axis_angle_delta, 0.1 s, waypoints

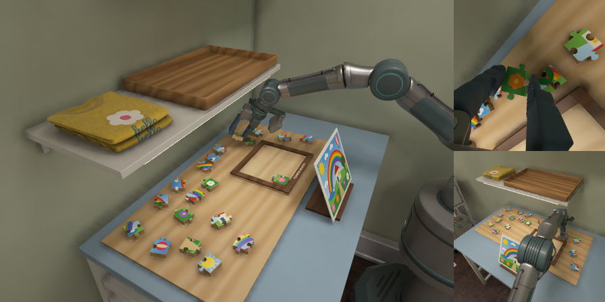R 800 292 59, 47 8 -88, -64 -66 -40, 44. Base. Camera 53 1124 694, 60 -59 -54, -71 -71 -1

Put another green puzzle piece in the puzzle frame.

position: -4.5 1.2 0.6; rotation: 0.51 0.24 -0.83 40.6; gripper: 3.4
